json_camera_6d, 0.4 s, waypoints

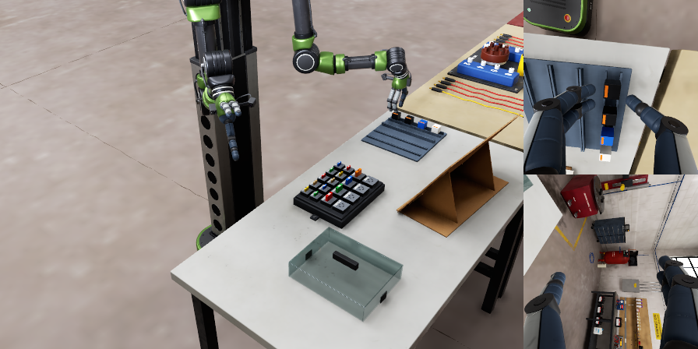R -71 -104 1361, 23 69 -69, 0 -70 -71, 126, tips 0 -75 146, 12 74 147, -12 74 147. L 565 -285 2185, 1 83 56, 66 -42 62, 42, tips 0 30 146, 12 -29 147, -12 -29 146. Base. Camera 1966, -4 -81 -58
{"right": {"position": [-0.071, -0.104, 1.361], "rotation": [0.974, -0.162, 0.160, 0.000, -0.704, -0.711], "gripper": 0.126, "thumb": [0.000, -0.075, 0.146], "index": [0.012, 0.074, 0.147], "middle": [-0.012, 0.074, 0.147]}, "left": {"position": [0.565, -0.285, 2.185], "rotation": [-0.749, -0.362, 0.555, 0.663, -0.421, 0.619], "gripper": 0.042, "thumb": [0.000, 0.030, 0.146], "index": [0.012, -0.029, 0.147], "middle": [-0.012, -0.029, 0.146]}, "base": [0.000, 0.000, 0.000]}

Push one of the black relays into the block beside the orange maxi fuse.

{"right": {"position": [-0.071, -0.104, 1.361], "rotation": [0.974, -0.161, 0.160, 0.001, -0.703, -0.712], "gripper": 0.126, "thumb": [0.000, -0.075, 0.146], "index": [0.012, 0.074, 0.147], "middle": [-0.012, 0.074, 0.147]}, "left": {"position": [0.567, -0.261, 2.203], "rotation": [-0.749, -0.357, 0.559, 0.663, -0.425, 0.617], "gripper": 0.041, "thumb": [0.000, 0.030, 0.146], "index": [0.012, -0.029, 0.146], "middle": [-0.012, -0.028, 0.146]}, "base": [0.000, 0.000, 0.000]}
